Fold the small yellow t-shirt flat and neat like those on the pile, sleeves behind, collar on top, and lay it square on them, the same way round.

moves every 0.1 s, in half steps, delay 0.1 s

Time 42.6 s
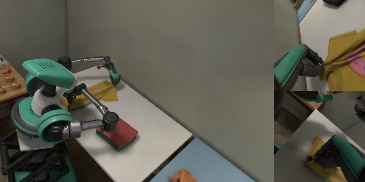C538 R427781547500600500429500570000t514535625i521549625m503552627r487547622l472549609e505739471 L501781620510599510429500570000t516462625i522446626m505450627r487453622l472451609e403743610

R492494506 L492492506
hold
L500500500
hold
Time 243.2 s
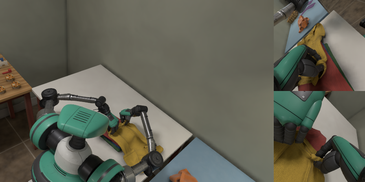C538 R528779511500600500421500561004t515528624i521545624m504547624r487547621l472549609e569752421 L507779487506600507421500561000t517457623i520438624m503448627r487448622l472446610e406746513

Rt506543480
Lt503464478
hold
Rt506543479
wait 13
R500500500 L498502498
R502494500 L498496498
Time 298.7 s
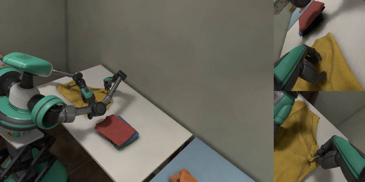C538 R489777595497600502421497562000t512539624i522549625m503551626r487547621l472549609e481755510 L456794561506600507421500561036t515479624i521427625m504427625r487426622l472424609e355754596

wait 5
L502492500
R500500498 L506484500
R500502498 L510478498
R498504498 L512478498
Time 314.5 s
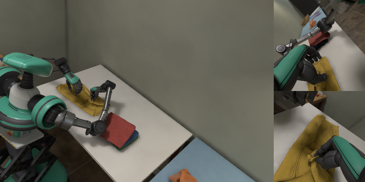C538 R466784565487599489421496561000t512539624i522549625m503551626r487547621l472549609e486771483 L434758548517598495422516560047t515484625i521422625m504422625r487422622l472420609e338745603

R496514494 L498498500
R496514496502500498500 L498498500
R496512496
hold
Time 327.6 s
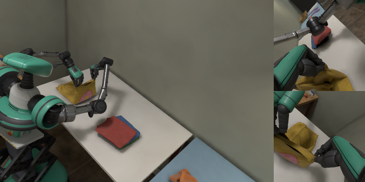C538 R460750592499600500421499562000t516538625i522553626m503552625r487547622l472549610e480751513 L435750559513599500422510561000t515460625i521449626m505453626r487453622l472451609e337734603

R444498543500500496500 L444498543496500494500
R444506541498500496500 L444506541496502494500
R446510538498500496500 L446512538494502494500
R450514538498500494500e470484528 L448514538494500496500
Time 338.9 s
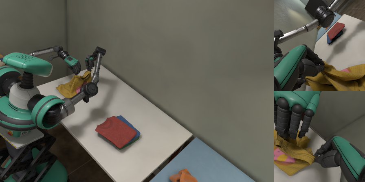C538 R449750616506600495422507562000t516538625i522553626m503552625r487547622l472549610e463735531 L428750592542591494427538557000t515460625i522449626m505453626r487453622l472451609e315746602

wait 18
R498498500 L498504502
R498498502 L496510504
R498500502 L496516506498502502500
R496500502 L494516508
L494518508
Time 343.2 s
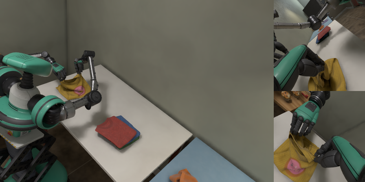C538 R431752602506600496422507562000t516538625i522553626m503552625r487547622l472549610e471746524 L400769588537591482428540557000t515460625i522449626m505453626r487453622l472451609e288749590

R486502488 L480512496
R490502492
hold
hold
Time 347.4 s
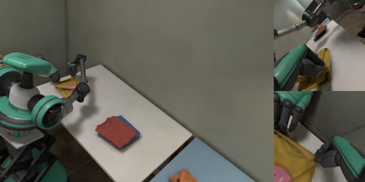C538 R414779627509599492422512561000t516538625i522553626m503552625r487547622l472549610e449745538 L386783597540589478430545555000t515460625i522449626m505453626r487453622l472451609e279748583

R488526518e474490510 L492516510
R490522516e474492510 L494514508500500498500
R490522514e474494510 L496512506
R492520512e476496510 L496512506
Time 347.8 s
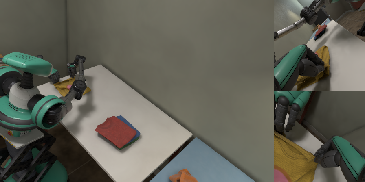C538 R411785631509599492422512561000t516538625i522553626m503551625r487547622l472549610e443742540 L384786599541589478430546555000t515460625i522449626m505453626r487453622l472451609e279748583

R492516510 L496512506498502500500
R496514508 L496512506
R496514506m502488494 L498510504
R498508504 L500504500500500498500
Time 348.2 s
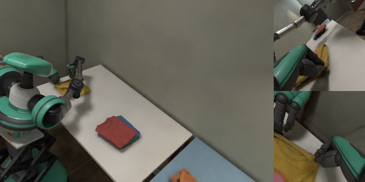C538 R410789633509599492422512561000t516538625i522553626m503551625r487547622l472549610e438742542 L384789601541588476431547555000t515460625i522449626m505453626r487453622l472451609e280750584

R498502502500500498500
hold
hold
hold
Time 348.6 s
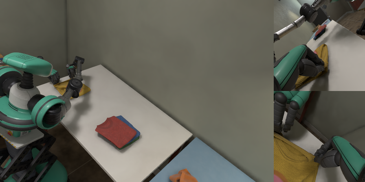C538 R410789633510599492422513561000t516538625i522553626m505552626r487547622l472549610e436742542 L384789601541588476431547555000t515460625i522449626m505453626r487453622l472451609e280750584

L500500500
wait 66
R500498500500500502500t504539479i497478490m499491495r500503500l499503500 L498498500500500502500t505463479i497521489m500508494r500497500l499498501
R500498502502500502500t501516493i499500499m499506499r499512501l498512502e506494500 L496498502502500502500t502486493i499502498m499492500r499488501l497488502
R498498502502500502500t499485500i499519500m499518500r498528501l498525501e508492498 L496498502502500502500t500517500i499480501m500477501r498473501l499472501
R498498502502500502500t498474499i499524499m500523500r499530501l500525500e506494498 L496498502502500502500t499529501i499476500m500474501r499471500l502471499
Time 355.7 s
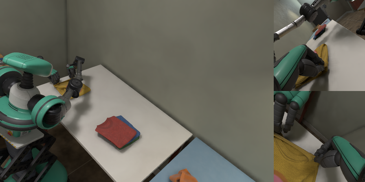C538 R410789634509599493422512561000t517540625i522555627m504553625r487552622l471553610e437742542 L384789601541588477431546555000t516459624i522447626m503451625r487448622l471447610e280750584

R498498502502500504500t498468500i499521498m500517500r501518499l503519498e504498498 L498496502502500504500t499531501i499478499m501480500r501481499l503481498
R498496500502500504500t499484500i500512499m500513500r502508498e506498498 L498496502t500515499i500486498m500487499r502491499l502492498
R496498500502500504500t500495500l501506499e506498498 L496496502502500502500t500504499i500494499
R494496502502500504500t500501500m500503500e504498500 L494496504504500504500
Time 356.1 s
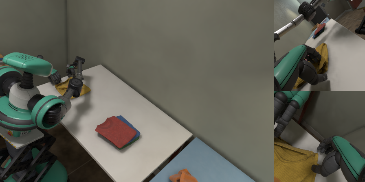C538 R409789634507600494422509562051t515512624i521579625m504577625r487579622l472580610e438741542 L383788602539590478430544556050t515487624i521422625m504423625r487420622l472418609e280749584

R496496504502500502500e502498500 L494496506504500504500
R496496504504500504500e504500502 L494496506502500504500
R496496504 L494494504502500504500t500499500
R496496502502500504500 L496494504504500504500
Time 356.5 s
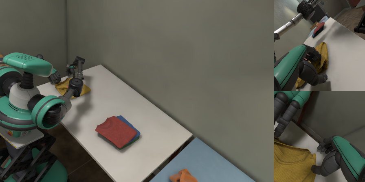C538 R408788635504600496422506562052t515513624i521581626m504580625r488581621l472583609e439740542 L382788603536591480429541557053t515487624i521419625m504420625r488419622l473417609e279749584

R494496502502500504500 L494496504504500504500
R494494504504500504500 L496494504
R496490504504500504500 L498490504502500504500
R498486500502500504500 L498484504504500506500
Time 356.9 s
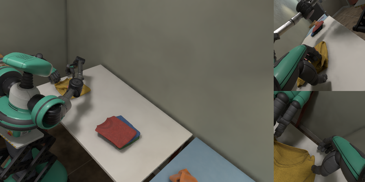C538 R407787636502600498421502562052t515513624i521581626m504580625r488581621l472583609e439741542 L380787604534592482428538558052t515487624i521419625m504420625r488419622l473417609e279748584

R498482500502500504500 L498482502506500506500
R498482500504500504500 L498482500504500506500
R498482500504500504500 L500482502504500506500
R500482500e510488496 L500482502504500506500
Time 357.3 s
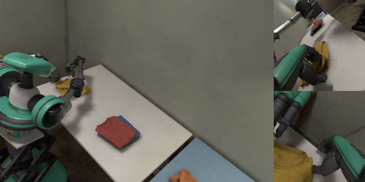C538 R407784636499600500421499562052t515513624i521581626m504580625r488581621l472583609e441740541 L380784605531594485426533559052t515487624i521419625m504420625r488419622l473417609e280747584

R500482500502500504500e510486498 L500482502504500506500
R500482500502500504500 L500480502504500504500
R502478496502500502500 L504476498504500504500
R506474490 L506474496504500506500
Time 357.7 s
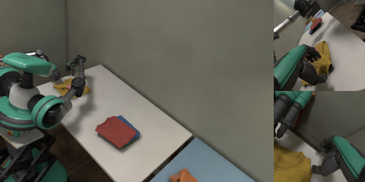C538 R406780636496600503421496562052t515513624i521581626m504580625r488581621l472583609e443738541 L380780606526596488425528560052t515487624i521419625m504420625r488419622l473417609e280747585

R510472488 L510472494504500506500
R510472488 L510472494504500504500
R508472488 L510472494504500504500
R508474488 L508474494504500504500
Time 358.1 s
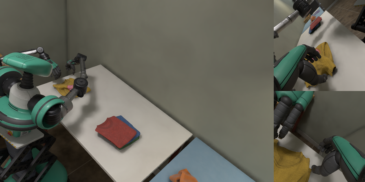C538 R408775634496600503421495562052t515513624i521581626m504580625r488581621l472583609e447736539 L381774605523597491424523560052t515487624i521419625m504420625r488419622l473417609e282746586

R506484492 L506484498
L502494500
Le498490500
hold
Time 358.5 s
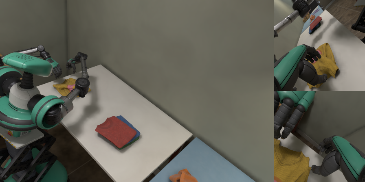C538 R409771633496600503422495562052t515513624i521581626m504580625r488581621l472583609e450735538 L383771604521598493423521561052t515487624i521419625m504420625r488419622l473417609e284746588

hold
hold
R506498490 L502500498500500502500
R512496480498500498500 L502504498
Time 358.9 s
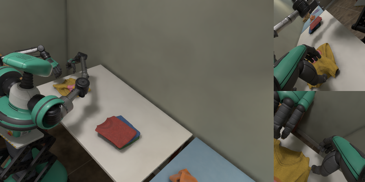C538 R409771633496600503421495562052t515513624i521581626m504580625r488581621l472583609e450735538 L382771604521598493423521561052t515487624i521419625m504420625r488419622l473417609e283745588

R516496474 L502504498
R516496472498500498500 L502506498502500502500
R518498468498500498500 L504506498
R520496466498500498500e540492476 L504506498502500502500
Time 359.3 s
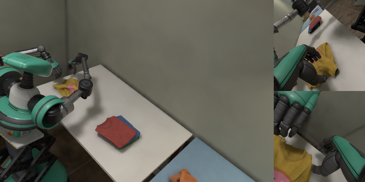C538 R412771628497600502421497562052t515513624i521581626m504580625r488581621l472583609e457735535 L383772604520598494423519561052t515487624i521419625m504420625r488419622l473417609e284745588

R520496464498500498500 L504508498502500502500
R520496462496500496500 L504508498502500504500
R520500460496500496500 L502510498502500504500
R520498458496500496500 L502510500
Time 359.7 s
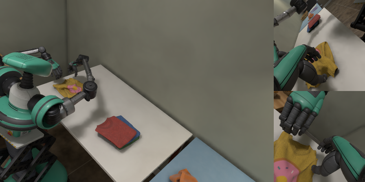C538 R416770620500600500422499562052t515513624i521581626m504580625r488581621l472583609e465733529 L384774604518598495423517561052t515487624i521419625m504420625r488419622l473417609e285746588

R520498456 L504510498502500502500
R518498456496500496500 L504510498504500504500
R518498456496500496500 L502510498
R516498454496500496500e530488470 L502510498502500502500
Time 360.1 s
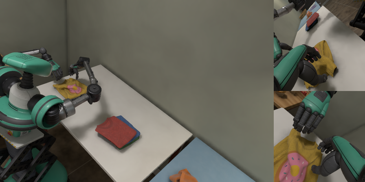C538 R420770611502600498422503562052t515513624i521581626m504580625r488581621l472583609e473733523 L384776604515599497422514562052t515487624i521419625m504420625r488419622l473417609e285746589

R516498454496500496500 L502512498502500504500
R514498454496500496500 L502512498502500504500
R514500452496500496500 L502512498502500502500
R512504450496500496500 L502514498502500502500
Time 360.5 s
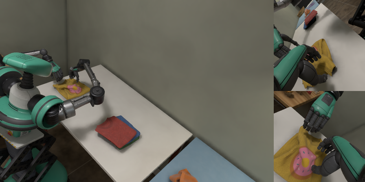C538 R423770601505600496422507562052t515513624i521581626m504580625r488581621l472583609e479731516 L385779604513599498422511562052t515486624i521419625m504420625r488419622l473417609e286747589

R510508446496500496500 L500514498
R507512444496500496500 L500514500502500502500
R506516446496498496500 L500512500
R504520448496498496500e518496468 L502512498
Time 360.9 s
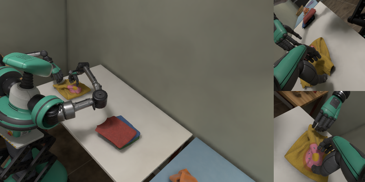C538 R425772589508599494422511562052t515513624i521581626m504580625r488581621l472583609e484731508 L385782603512599500422509562052t515487624i521419625m504420625r488419622l473417609e286748589

R502522454496500496500 L502514498
R502520460496500496500 L500514498502500502500
R502524470496500496500 L500514500
R502524478496500496500 L500512500
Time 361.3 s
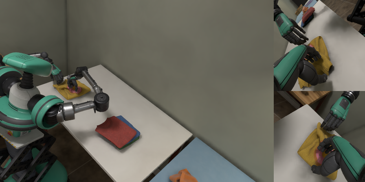C538 R426776579511599491422514561052t515513624i521581626m504580625r488581621l472583609e488731502 L385785603511599500422508562052t515486624i521419625m504420625r488419622l473417609e286748589

R500528486 L500512500
R500530490498500498500 L500510500
R502534492 L500510498
R500536494 L500510498502500502500
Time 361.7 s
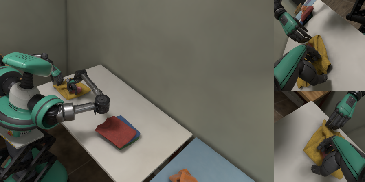C538 R426782576513598489423517561052t515513624i521581626m504580625r488581621l472583609e488733500 L385788603511599501422508562052t515486624i521419625m504420625r488419622l473417609e286749589

R500534496 L500510500
R500530498 L500506500
R500518500 L500504500
hold
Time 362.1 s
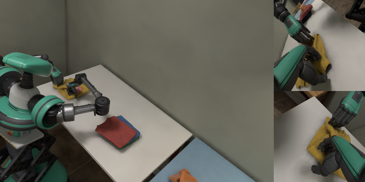C538 R426790575514598489423518561052t515513624i521581626m504580625r488581621l472583609e489737499 L385790603510600501422507562052t515486624i521419625m504420625r488419622l473417609e286749589

hold
hold
R500502500
R500504500 L500502500502500502500
R500506500 L500504500
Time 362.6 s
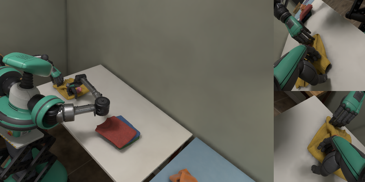C538 R426791575514598489423518561052t515513624i521581626m504580625r488581621l472583609e489737499 L385790603510600502422507562052t515486624i521419625m504420625r488419622l473417609e286749589

R500506500 L500504498502500504500
hold
Rm500501500 L500502500502500502500
L498502504
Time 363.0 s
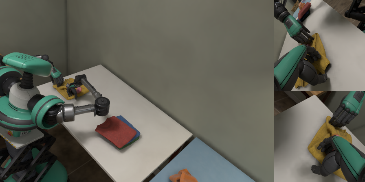C538 R426792575513598489423517561052t515513624i521580625m504580625r488581621l472583609e489738499 L385791603508600503422504562052t515486624i521419625m504420625r488419622l473417609e287749589

L496502506
L496500508
L498500508
Rm500502500 L498498508
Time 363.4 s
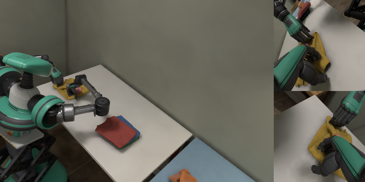C538 R426792575513598489423517561052t515513624i521580625m504580625r488581621l472583609e489738499 L384791604507600503422504562052t515486624i521419625m504420625r488419622l473417609e287749589

L496500508
L496500508
L496500508
Ri500500499m500501501 L498500508
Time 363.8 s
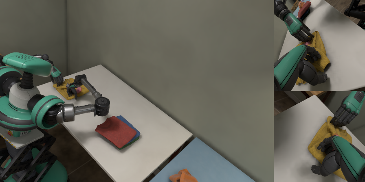C538 R426792575513598489423517561052t515513624i521580625m504581625r488581621l472583609e489738499 L384791606507600503422504562052t515486624i521419625m504420625r488419622l473417609e287749589

L498500506
L498500506
L496500508
Ri500500501 L496500508
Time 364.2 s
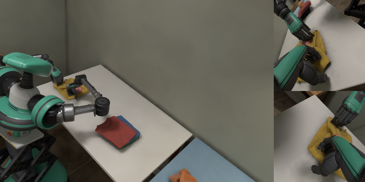C538 R426792575513598489423517561052t515513624i521580624m504580625r488581621l472583609e489738499 L383791608507600503422504562052t515486624i521419625m504420625r488419622l473417609e287750590

L498500508
L498500508
Rm501501500 L498498506
L498498504
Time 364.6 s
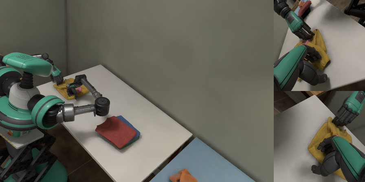C538 R426792575513598489423517561052t515513624i521580625m504580625r488581621l472583609e489738499 L383792609507600503422504562052t515487624i521419625m504420625r488419622l473417609e287750590

hold
Rm500501500
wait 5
Rm499501500
Rm499501501
hold
hold
hold
Rm500501500
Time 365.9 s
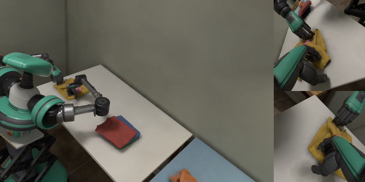C538 R426792575513598489423517561052t515513624i521580625m504580625r488581621l472583609e489738499 L383791610507600503422504562052t515486624i521419625m504420625r488419622l473417609e287750590

Ri500501500
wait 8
Rm501501500
hold
hold
Rm500501500
hold
hold
hold
R500496500500502500500
R498490500500506498500e500486500
R498484500498508498500
R496482502498508498500
